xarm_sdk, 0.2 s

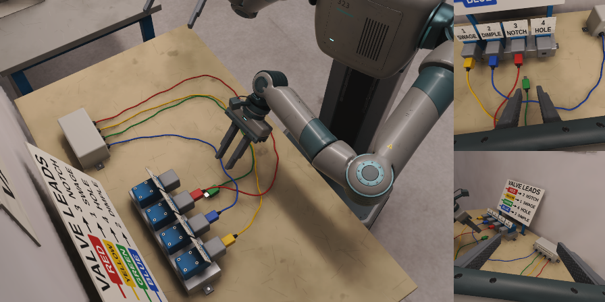R 337 -490 1125, 93 23 -28, 26 -96 8, 128. L 539 -142 931, 56 -15 -82, -27 -96 0, 34. Camera 1082 282 2044, -43 -33 -84, -59 80 -1
right.set_servo_cartesian([337.1, -490.4, 1125.1, 164.9, -72.9, 29.7])
right.set_gripper_position(850)
left.set_servo_cartesian([538.9, -142.2, 931.0, 179.9, -35.2, -15.4])
left.set_gripper_position(225)

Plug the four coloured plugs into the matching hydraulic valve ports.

right.set_servo_cartesian([337.1, -490.4, 1125.2, 164.6, -72.9, 29.9])
left.set_servo_cartesian([552.6, -146.9, 905.0, 180.0, -35.2, -15.4])
